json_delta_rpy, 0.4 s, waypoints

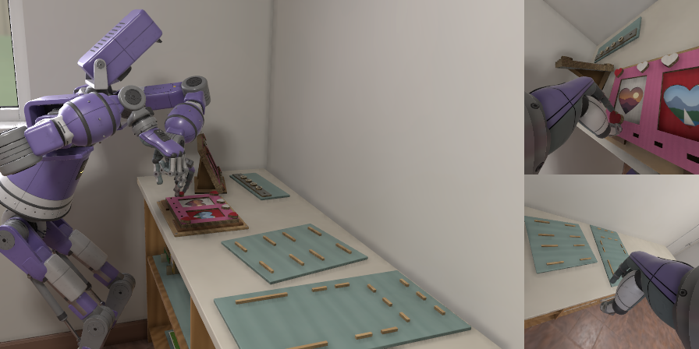R 401 -359 252, 0 0 -100, 94 -34 0, 27, tips 15 18 125, 15 76 126, 6 43 74, -10 40 66. L 352 74 77, -22 10 -97, -40 -92 0, 17, tips 15 -24 125, 15 -68 126, 6 -44 73, -10 -40 64. Base. Camera 654 -1627 661, -1 96 -29, 100 3 4

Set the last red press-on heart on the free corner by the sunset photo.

{"right": {"position": {"x": -0.1, "y": -0.4, "z": -0.2}, "grip": 0.29, "thumb": {"thumb_x": -0.1, "thumb_y": 0.2, "thumb_z": 0.0}, "index": {"index_x": 0.0, "index_y": -0.1, "index_z": 0.0}, "middle": {"middle_x": -0.7, "middle_y": 0.0, "middle_z": -0.4}}, "left": {"position": {"x": 0.0, "y": -0.4, "z": 0.0}, "grip": 0.15, "thumb": {"thumb_x": 0.3, "thumb_y": -1.1, "thumb_z": -0.7}, "index": {"index_x": 0.1, "index_y": 1.4, "index_z": -0.2}, "middle": {"middle_x": 0.0, "middle_y": 0.1, "middle_z": -0.2}, "ring": {"ring_x": 0.0, "ring_y": 0.0, "ring_z": -0.1}}, "base": {"forward": -8.9, "left": -19.5, "turn_left": 9.0}}
